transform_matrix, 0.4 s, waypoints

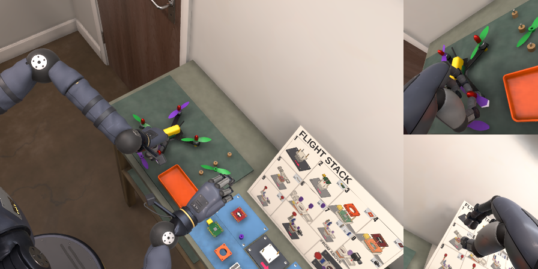R 598 -332 198, 82 0 -58, 58 0 82, 20, tips 15 29 124, 24 65 125, 6 65 125, -10 40 66, -21 39 60. L 569 -63 46, 0 -1 -100, -97 -26 0, 2, tips 18 -34 106, 18 -57 108, 6 -45 63, -10 -43 56, -22 -42 51. Camera 176 -637 1246, 39 38 -84, 76 -64 6
right matrix: -0.006 0.577 0.817 0.598 1.000 0.004 0.005 -0.332 -0.001 0.817 -0.577 0.198; gripper: 0.020; thumb: 0.015 0.029 0.124; index: 0.024 0.065 0.125; middle: 0.006 0.065 0.125; ring: -0.010 0.040 0.066; little: -0.021 0.039 0.060
left matrix: 0.261 -0.965 0.003 0.569 -0.965 -0.261 -0.007 -0.063 0.008 -0.001 -1.000 0.046; gripper: 0.002; thumb: 0.018 -0.034 0.106; index: 0.018 -0.057 0.108; middle: 0.006 -0.045 0.063; ring: -0.010 -0.043 0.056; little: -0.022 -0.042 0.051

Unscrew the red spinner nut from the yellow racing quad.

right matrix: -0.006 0.577 0.817 0.599 1.000 0.004 0.005 -0.332 -0.001 0.817 -0.577 0.199; gripper: 0.021; thumb: 0.015 0.028 0.124; index: 0.024 0.065 0.126; middle: 0.006 0.065 0.126
left matrix: 0.259 -0.966 0.000 0.569 -0.966 -0.259 -0.005 -0.064 0.005 0.001 -1.000 0.047; thumb: 0.018 -0.033 0.106; index: 0.018 -0.059 0.108; little: -0.022 -0.043 0.051
